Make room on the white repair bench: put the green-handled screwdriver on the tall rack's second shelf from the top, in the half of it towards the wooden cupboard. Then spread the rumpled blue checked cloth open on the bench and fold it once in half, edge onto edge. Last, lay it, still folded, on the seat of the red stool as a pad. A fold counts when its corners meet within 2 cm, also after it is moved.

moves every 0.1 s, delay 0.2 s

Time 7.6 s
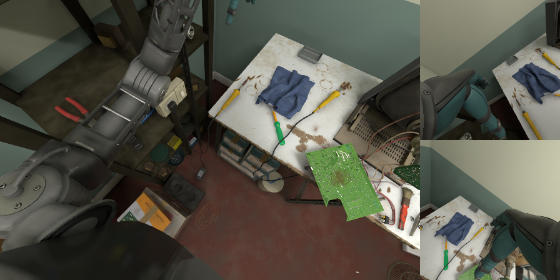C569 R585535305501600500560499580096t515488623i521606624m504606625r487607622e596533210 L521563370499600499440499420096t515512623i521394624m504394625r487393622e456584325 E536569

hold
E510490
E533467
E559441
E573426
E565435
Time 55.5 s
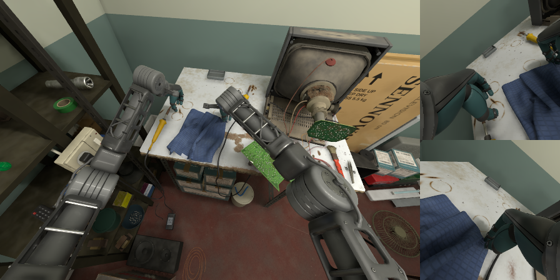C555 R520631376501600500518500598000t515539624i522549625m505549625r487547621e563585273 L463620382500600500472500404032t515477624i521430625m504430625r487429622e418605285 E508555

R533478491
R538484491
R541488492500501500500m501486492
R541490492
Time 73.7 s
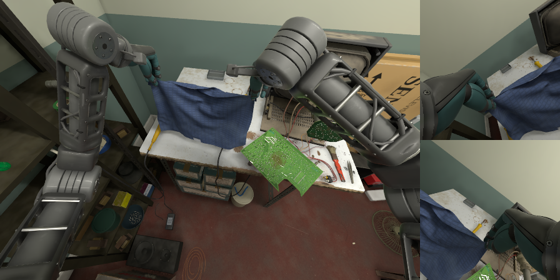C555 R531567341504598519520481596000t514540624i522549625m504548625r487547621e594564265 L455567356504598519481519404000t515461625i522448626m504449627r487453622e409595286 E508555

L501500500
L501500500
hold
hold
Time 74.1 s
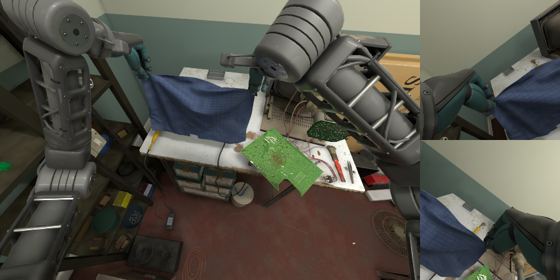C555 R530562338505598521520479596000t514540624i522549625m504548625r487547621e594563265 L453562354504598521481521404000t515461625i522448626m504449627r487453622e409594287 E508555

hold
hold
hold
hold
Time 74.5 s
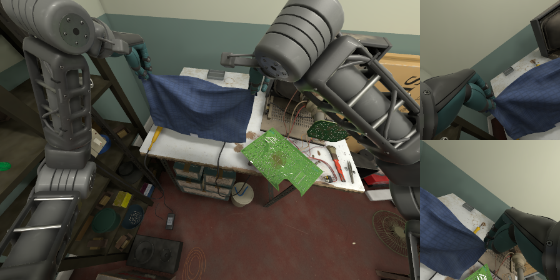C555 R530562338505598521519479596000t514540624i522549625m504548625r487547621e594563265 L453562354504598521481521404000t515461625i522448626m504449627r487453622e409594287 E508555

hold
hold
hold
hold
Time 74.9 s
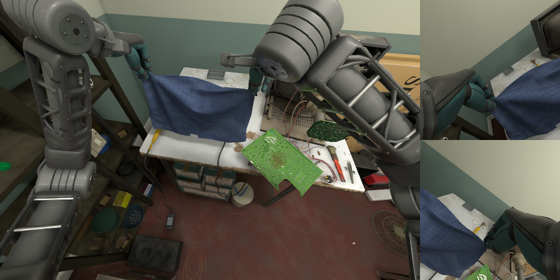C555 R530562338505598521519479596000t514540624i522549625m504548625r487547621e594563265 L453562354504598521481521404000t515461625i522448626m504449627r487453622e409594287 E508555

hold
hold
hold
hold
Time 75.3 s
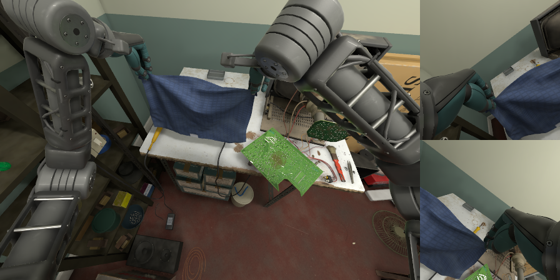C555 R530562338505598521519479596000t514540624i522549625m504548625r487547621e594563265 L453562354504598521481521404000t515461625i522448626m504449627r487453622e409594287 E508555

hold
hold
hold
hold
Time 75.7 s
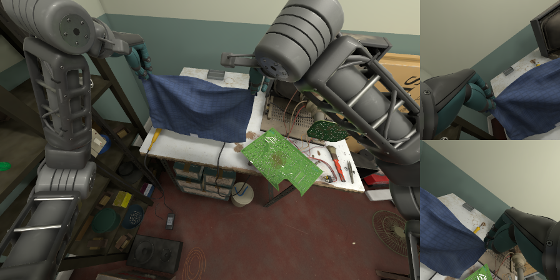C555 R530562338505598521519479596000t514540624i522549625m504548625r487547621e594563265 L453562354504598521481521404000t515461625i522448626m504449627r487453622e409594287 E508555

hold
hold
hold
hold
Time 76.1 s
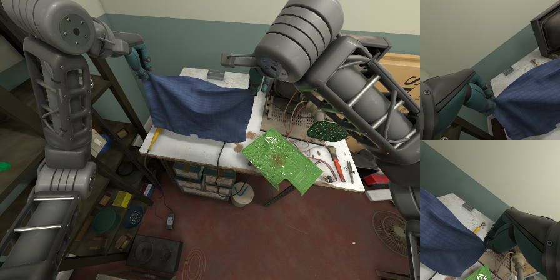C555 R530562338505598521519479596000t514540624i522549625m504548625r487547621e594563265 L453562354504598521481521404000t515461625i522448626m504449627r487453622e409594287 E508555

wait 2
R509511501 L502511503
R518522504 L504522507
R523528506e522515488 L506528509
R522527508501500500500 L507527511501500499500
